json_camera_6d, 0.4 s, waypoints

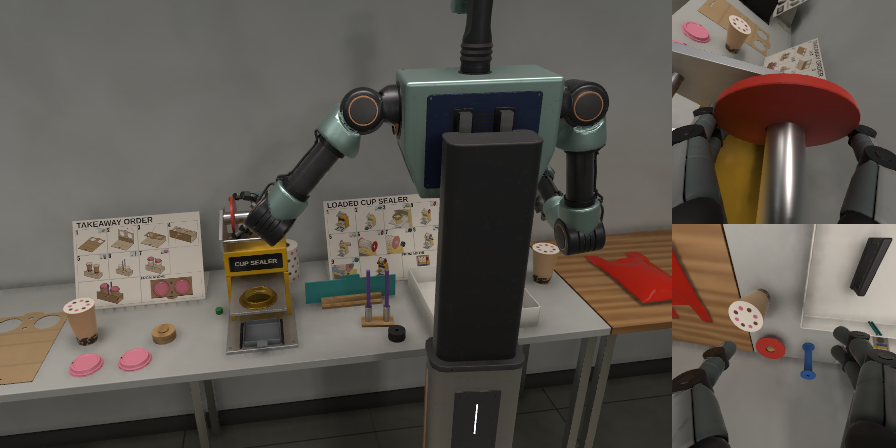R 601 -6 1743, 15 72 68, -96 27 -8, 107, tips 0 -63 145, 12 62 147, -12 62 147. L -313 -16 1673, -83 37 42, -13 -86 50, 126, tips 0 74 143, 12 -71 147, -12 -68 147. Base. Camera 1760, -3 -91 -42
{"right": {"position": [0.601, -0.006, 1.743], "rotation": [0.244, 0.636, -0.732, -0.958, 0.273, -0.082], "gripper": 0.107, "thumb": [0.000, -0.063, 0.145], "index": [0.012, 0.062, 0.147], "middle": [-0.012, 0.062, 0.147]}, "left": {"position": [-0.313, -0.016, 1.673], "rotation": [-0.545, -0.357, -0.759, -0.130, -0.858, 0.497], "gripper": 0.126, "thumb": [0.000, 0.074, 0.143], "index": [0.012, -0.071, 0.147], "middle": [-0.012, -0.068, 0.147]}, "base": [0.000, 0.000, 0.000]}

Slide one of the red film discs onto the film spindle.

{"right": {"position": [0.601, -0.006, 1.743], "rotation": [0.244, 0.637, -0.732, -0.959, 0.273, -0.082], "gripper": 0.108, "thumb": [0.000, -0.063, 0.145], "index": [0.012, 0.063, 0.147], "middle": [-0.012, 0.063, 0.146]}, "left": {"position": [-0.304, -0.017, 1.674], "rotation": [-0.543, -0.356, -0.761, -0.133, -0.858, 0.497], "gripper": 0.126, "thumb": [0.000, 0.082, 0.142], "index": [0.012, -0.083, 0.142], "middle": [-0.012, -0.080, 0.144]}, "base": [0.000, 0.000, 0.000]}
